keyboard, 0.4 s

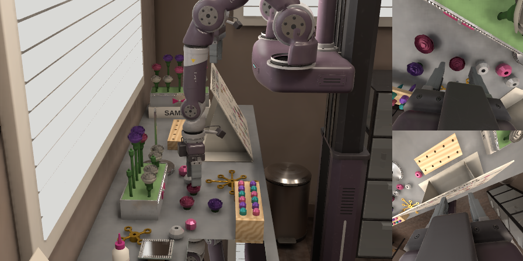R 75 431 1920, 0 100 0, 31 0 95, 51. L -7 685 1412, 1 100 0, -21 1 98, 59. Base. Camera 741, 0 35 94, 100 0 0

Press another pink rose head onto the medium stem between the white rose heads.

R> f1 L> a1 f32 s1
